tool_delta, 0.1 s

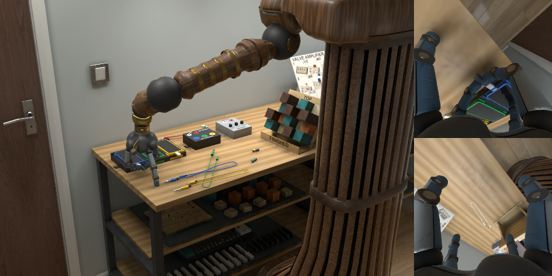R 672 654 2332, 0 100 0, -83 0 -55, 195, tips 0 -110 179, 109 0 179, 0 109 179, -109 0 179. L -274 912 1820, -8 99 11, -82 0 -57, 5, tips 0 12 162, 123 0 173, 5 -13 162, -123 -1 174. Base. Camera 938, 0 39 92, 100 1 0

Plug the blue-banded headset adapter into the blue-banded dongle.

R499500500i500500500m500500500r500500500 L491499505500501500495t500476476i494500503m496536461r506501503 B500500500
